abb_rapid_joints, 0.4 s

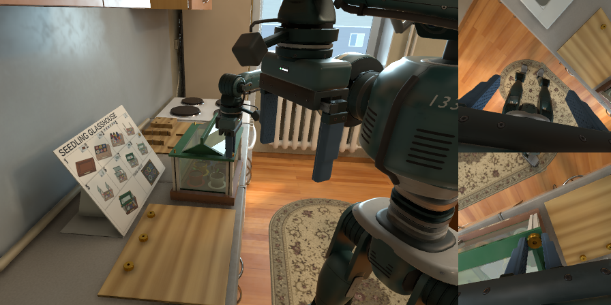R joints 100 106 -102 129 -93 90 -117, 270 -430 194, 0 0 -100, 63 77 0, 24. L joints 126 21 -96 90 -57 97 -111, 414 53 430, 0 0 -100, 0 -100 0, 110. Torso joints 495. Base. Camera 645 347 596, -39 -82 -42, -91 42 2
T_ROB_R: MoveAbsJ [99.9,105.7,-102.0,128.9,-93.4,89.7,-117.0], vmax, fine, tool0;
T_ROB_R: g_MoveTo 23.8;
T_ROB_L: MoveAbsJ [125.8,21.5,-96.4,90.3,-56.7,96.8,-111.0], vmax, fine, tool0;
T_ROB_L: g_MoveTo 110.0;
Set_torso [495.0];
Set_base [0.0,0.0,0.0];

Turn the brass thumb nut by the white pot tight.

T_ROB_R: MoveAbsJ [100.8,105.8,-102.9,129.1,-93.8,89.7,-64.5], vmax, fine, tool0;
T_ROB_R: g_MoveTo 0.4;
T_ROB_L: MoveAbsJ [125.7,21.5,-96.5,90.4,-56.8,96.7,-110.9], vmax, fine, tool0;
Set_base [-0.1,-0.1,0.0];
